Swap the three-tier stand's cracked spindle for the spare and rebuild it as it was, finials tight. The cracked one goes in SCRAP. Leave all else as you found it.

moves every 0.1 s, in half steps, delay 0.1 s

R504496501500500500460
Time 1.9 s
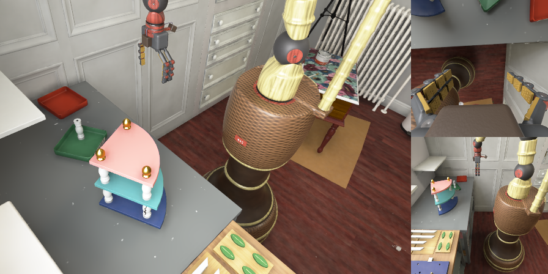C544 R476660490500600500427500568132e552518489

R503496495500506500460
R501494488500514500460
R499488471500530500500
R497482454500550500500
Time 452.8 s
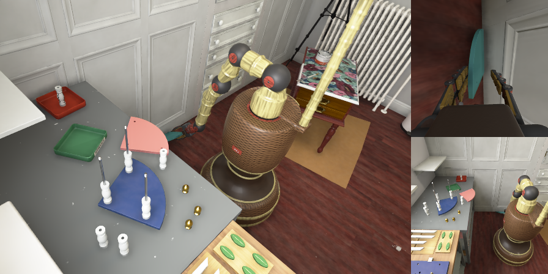C544 R504876627449574543445433550060e559723579

R487498495511518490500
R481498493513520491500
R477500492515520489500
R475502492515520487500
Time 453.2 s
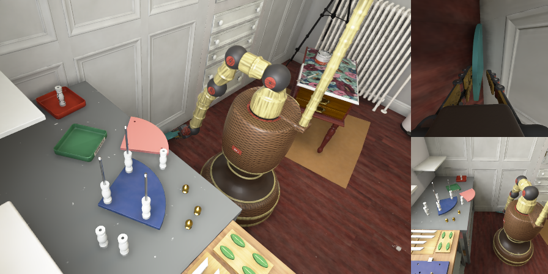C544 R502877626459573554446433551032e553724573

R473500493515520487500
R475500492515520489500
R479502493515520487500
R479502493515518487500
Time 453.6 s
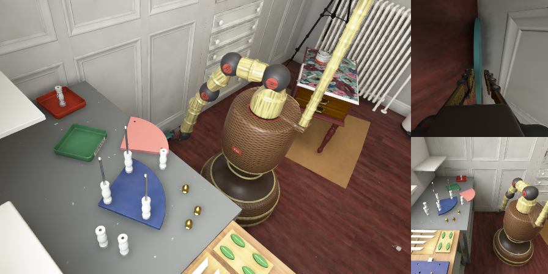C544 R497877625474570567447432550024e543728566

R481502493513518489500
R485502494511514490500
R486500497508512492500
R492500498505508495500
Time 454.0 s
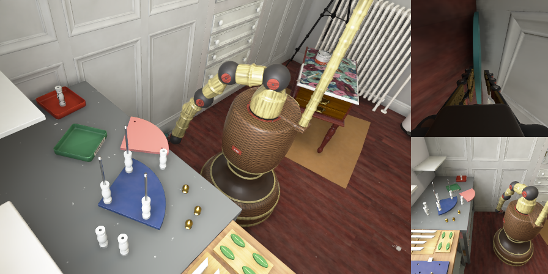C544 R494879624488565575447432550024e536734559

R494498499505506497500
hold
hold
hold
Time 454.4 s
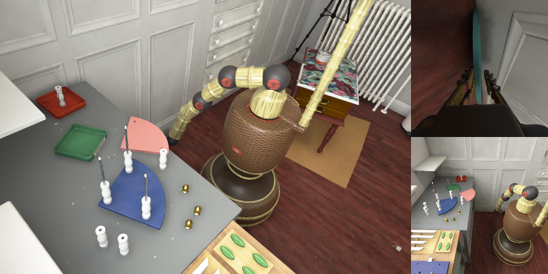C544 R493879624492563577447432550024e534738557

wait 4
R501494502
hold
hold
hold
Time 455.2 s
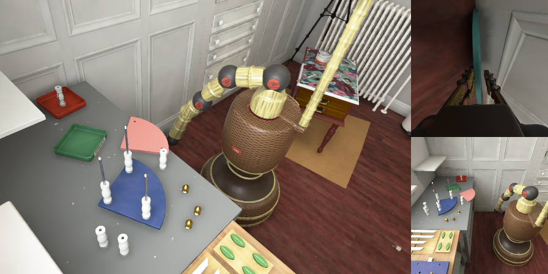C544 R493879624492563577447432550024e534737557

R500496500500500500476
hold
hold
hold
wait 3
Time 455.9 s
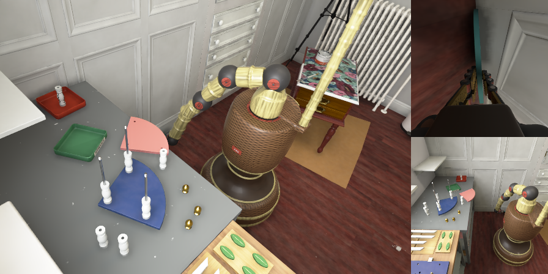C544 R493879624492563577447432550013e534737557

hold
hold
hold
hold
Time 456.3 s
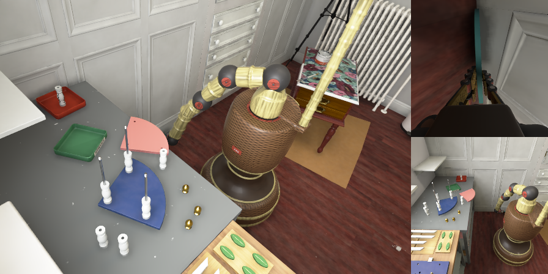C544 R493879624492563577446432550013e534737557

hold
R502492499
R505488495
R513480489
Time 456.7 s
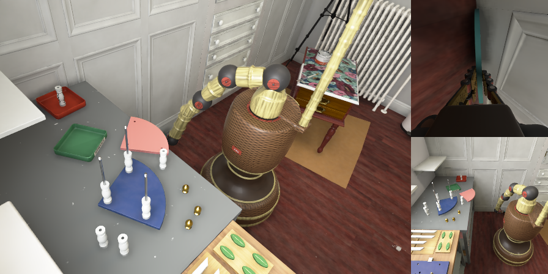C544 R493879624492563577446432550012e534737557

R518474484
R524466479
R524460475500500500500
R513460464499492504500
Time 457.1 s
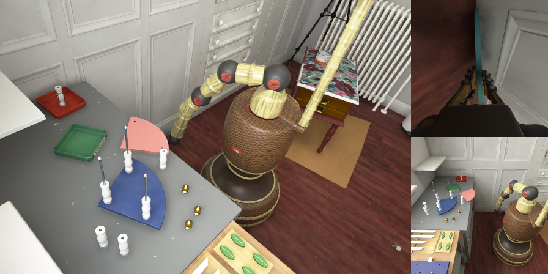C544 R496873620491563577447432550012e532730557

R496462458497484505500
R485464451494480507500
R481464452494478507500
R481464450494478507500
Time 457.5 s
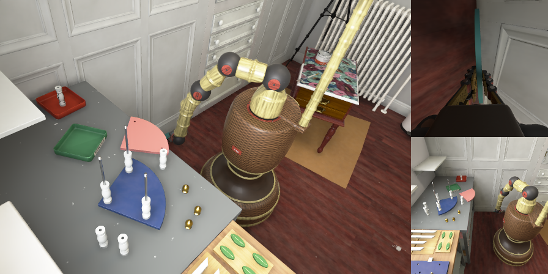C544 R495866612480565573444431547012e530719555

R483464451494478507500
R481464450494478509500
R481464452494476509500
R481464452494476509500
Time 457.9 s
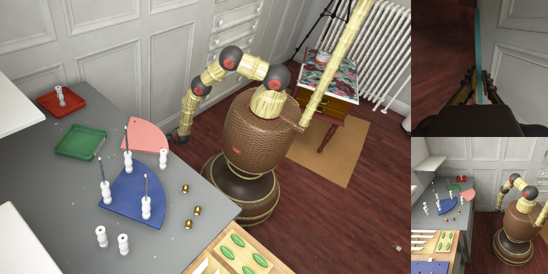C544 R491860602466567566441430541012e530710552

R481464452494476507500
R481464452494478509500
R481464452494476509500
R481464450494476509500
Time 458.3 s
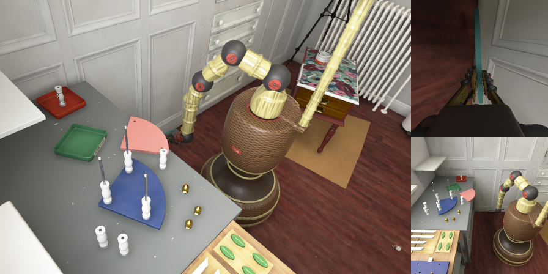C544 R487853592453568556439429535012e530702551

R481464450494476509500
R481464450494478509500
R481464452494476509500
R479464452494476509500
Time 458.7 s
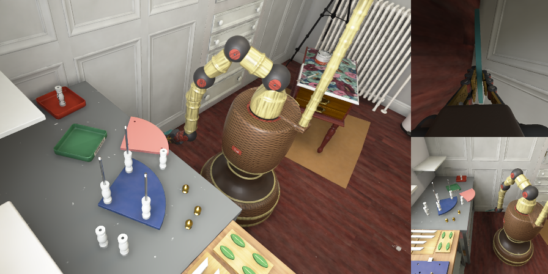C544 R483847582441568544437427528012e531696550

R481464452494476509500
R480464454494478509500
R482466457494478509500
R484470463494482507500
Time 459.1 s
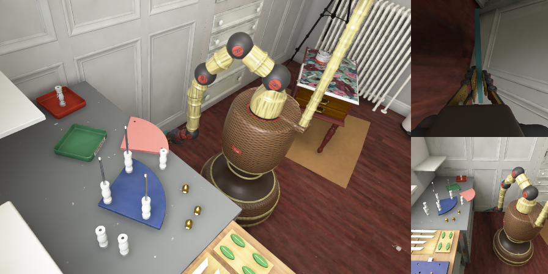C544 R480841573433566532437425522012e532690549

R489476471497484505500e530490495
R489480479497488505500
R493484488
R497492495
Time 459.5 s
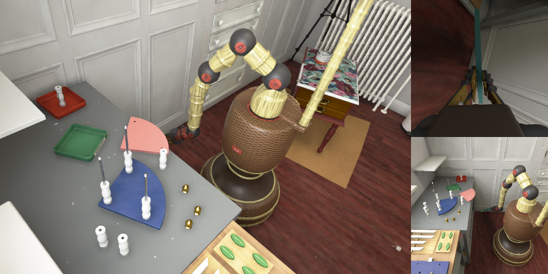C544 R477836566427565522438424518012e536687549

hold
hold
R502496500500498502500
hold
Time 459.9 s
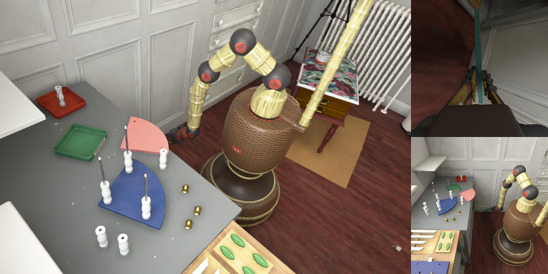C544 R477836566427565521438424518012e536687549

hold
hold
R500488498
R500476498
R499460496501500502500
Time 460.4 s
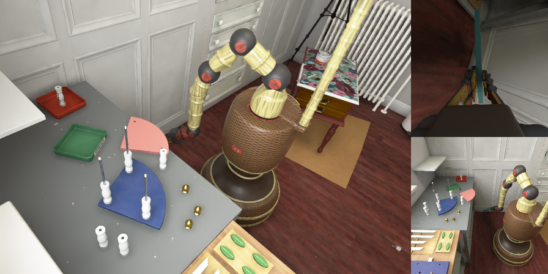C544 R477836566427565521438424517012e536686549

R499448496
R499432494501498504500
R500418492
R500408492501498504500
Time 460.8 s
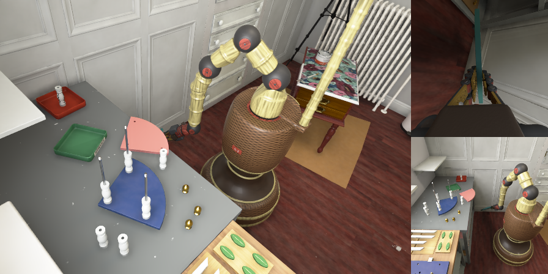C544 R477827565426564521438423517012e536678548

R498404491501498504500
R496402491
R498402489501498504500
R496402491501498506500
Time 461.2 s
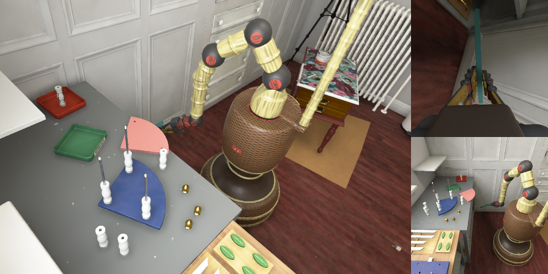C544 R476809563425563520439422515012e538661547

R498402491
R496402491501498504500
R498400489501498504500
R498402489501498506500
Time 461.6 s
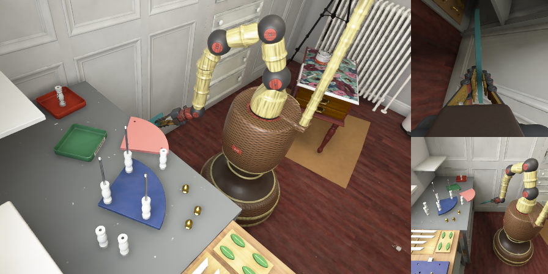C544 R476789561423561519441421514012e542643544

R496402489501498506500
R496402489501498506500
R495400488501498506500
R497402487501496506500
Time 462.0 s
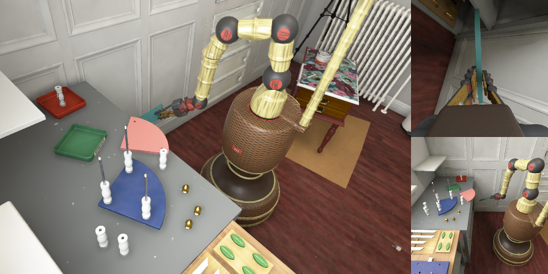C544 R475771559421559519443419513012e549627541

R497402487501496506500
R496400489501498506500
R496400489501498506500
R497400487501498506500
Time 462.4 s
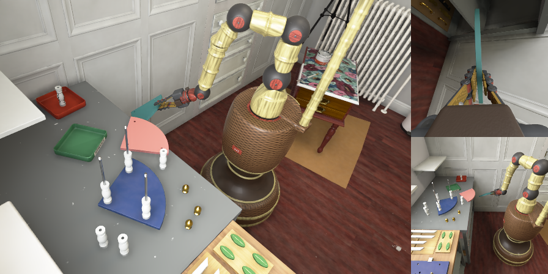C544 R475752556419556517445417512012e558612538

R497402487501496506500
R494400492502498511500
R491400496504498517500
R490400500505500524500
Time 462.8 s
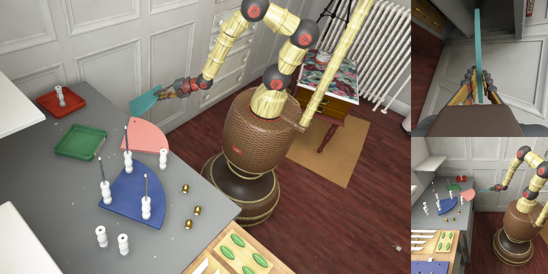C544 R474733554417553516448415510012e570599535

R489400502504500526500
R489400504504500526500
R489400504506500526500
R489398502506500528500
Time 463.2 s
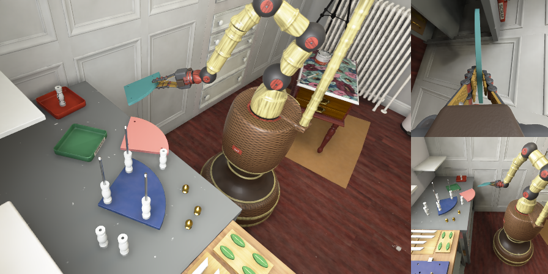C544 R472713554410539517462408507012e579592533

R490400500504500528500
R485408492504496526500
R482420481503490523500
R476440461503480521500
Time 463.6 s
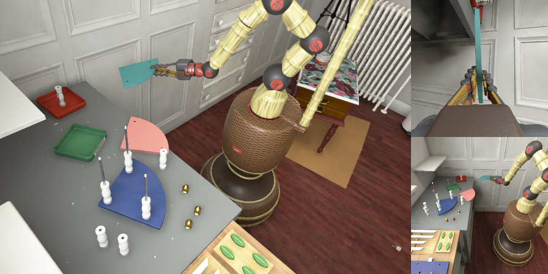C544 R469694553404522518478402504012e587589531

R474452446501472521500
R471464440500468518500
R473466442500470516500
R477472449501474515500
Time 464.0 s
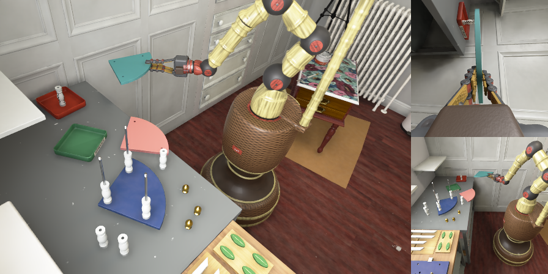C544 R464685544400509501491400501012e586590532

R483476459502480511500
R490480471500484508500
R494486482499490506500
R498492491
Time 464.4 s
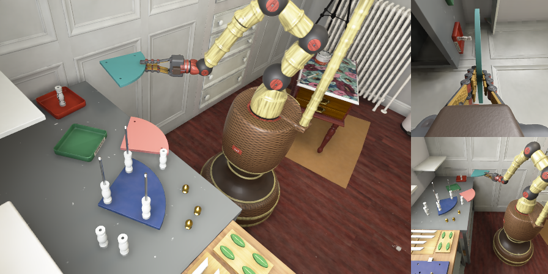C544 R460681536401502488498400499012e583591533

hold
hold
hold
hold
hold
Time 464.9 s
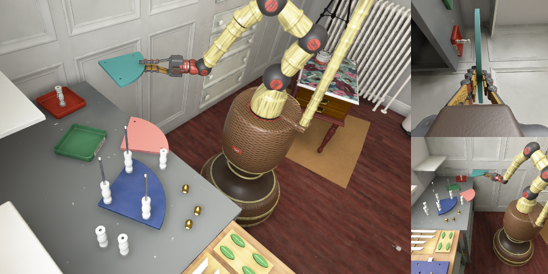C544 R459680534401500485500400500012e582592533

R504496501
hold
R504494499
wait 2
R502496500
R502494500
R502486500e498492501
R504474501e498480501
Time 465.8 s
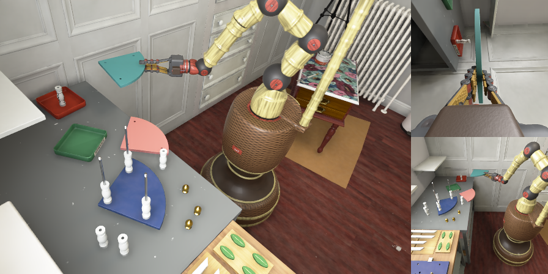C544 R459680534401501485500400500012e582591533

R502462500e498468501
R502456500e500462500
R502446500e504456499
R504442501e504452499
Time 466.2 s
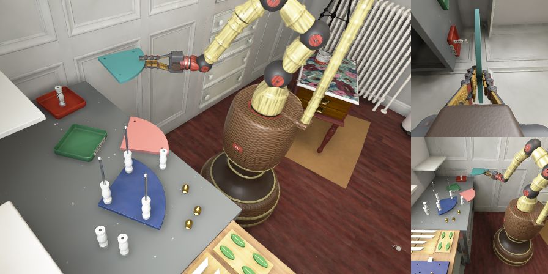C544 R459674534401501485499400500012e583586533

R504442501e502452500
R502450499e496454501
R502452499e496456501
R502452500e496456501
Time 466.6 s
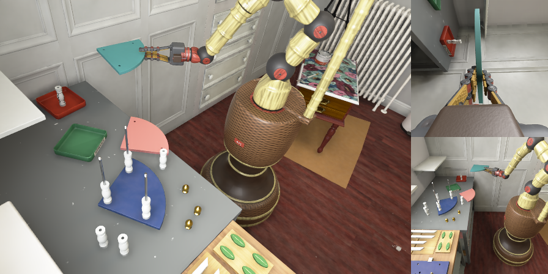C544 R459663534401501485499400500012e584576533

R504450501e500456500
R502450500e498458501
R502454499e496458501
R502452500e496458501
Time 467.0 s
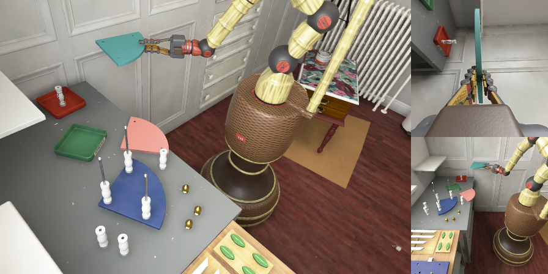C544 R459654534401501485499400500012e584567533

R504454501e498458501
R504452501e500458500
R504454499e498460500
R502454500e496460501
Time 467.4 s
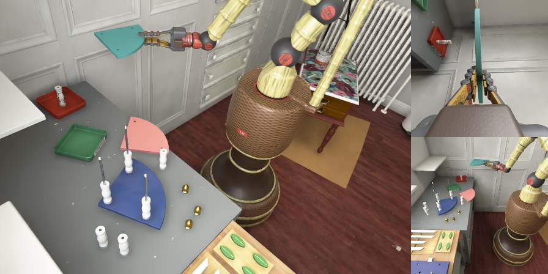C544 R459646534401501485499400500012e584558533

R502456500e496460501
R502456500e498462501
R504456499e500462500
R504458499e498464500
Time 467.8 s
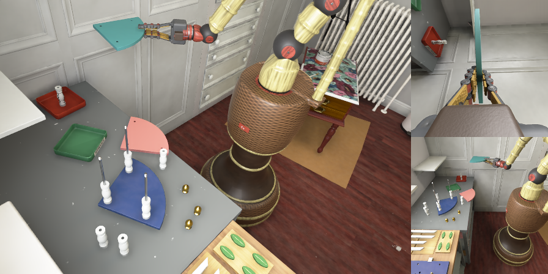C544 R459638534401501485499400500012e584550533

R504460501e496464501
R502460500e496464501
R502458500e498464501
R502460500e498466501
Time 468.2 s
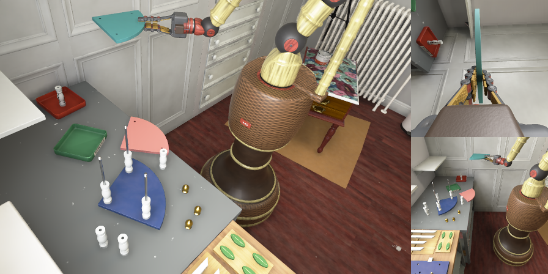C544 R459630534401501485499400500012e583542533

R504468501e491470502
R504480501e489480504
hold
hold
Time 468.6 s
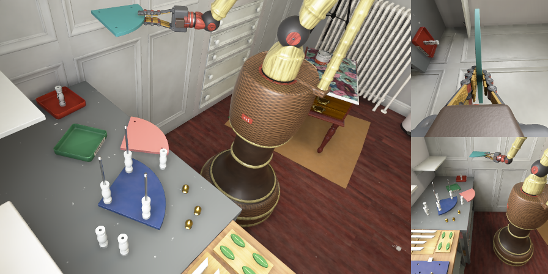C544 R459625534401500485500400500012e582536533

hold
hold
hold
hold
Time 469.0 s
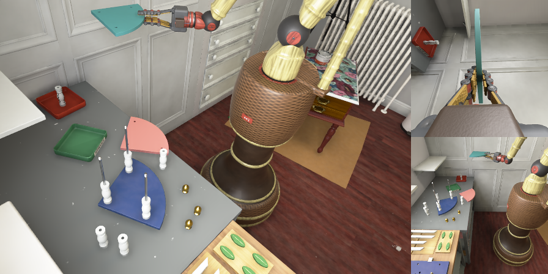C544 R459625534401501485500400500012e582536533

B505502500
B513507500
B524512500
B533517500
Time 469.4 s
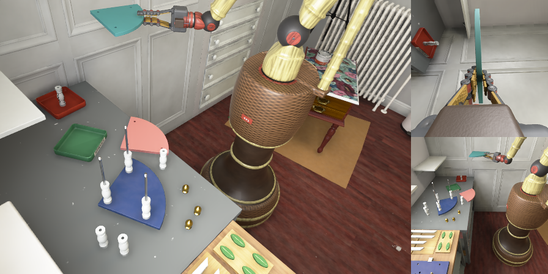C544 R459625533401500485500400500012e582536531

B540520500
B544522500
B544522500
B542522500
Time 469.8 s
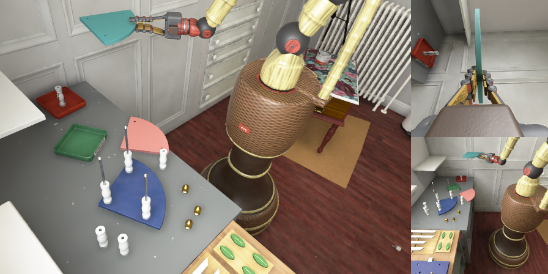C544 R454625516401500485500400500012e577536515

B537519500
B531515500
B521510500
B510505500
